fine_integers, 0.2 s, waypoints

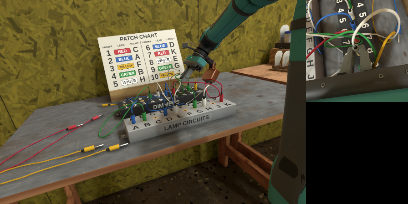R 598 -153 104, 18 65 -74, 97 -26 0, 12. Camera 4 355 312, 81 -46 -36, -53 -84 -11
59777,-15332,10430,-20492,-15706,-7953,1218

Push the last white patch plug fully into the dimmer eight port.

59780,-15238,9604,-20482,-15705,-7988,0
